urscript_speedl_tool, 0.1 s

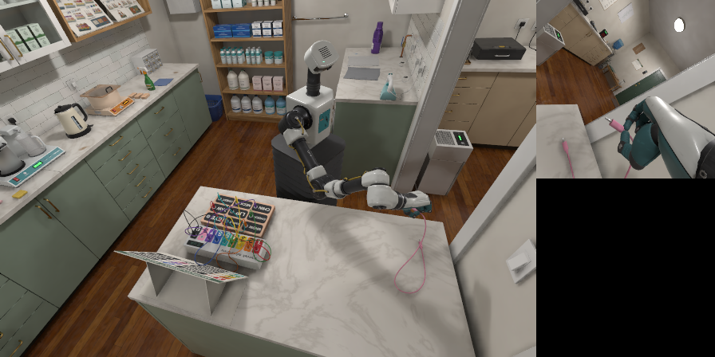R 492 780 598, 50 85 -17, 83 -42 37, 0, tips 17 37 107, 19 53 109, 7 45 62, -10 43 56, -22 42 50. Base. Camera 1898, -6 68 73, 100 9 0

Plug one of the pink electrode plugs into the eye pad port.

speedl(in_tool([0.002, -0.002, -0.005, 0.00, 0.00, 0.00]), a=5)
rq_move(255)
set_thumb([0.000, 0.000, 0.000])
set_index([0.000, 0.000, 0.000])
set_middle([0.000, 0.000, 0.000])
set_ring([0.000, 0.000, 0.000])
set_little([0.000, 0.000, 0.000])
set_base([-0.105, -0.075, -0.18])
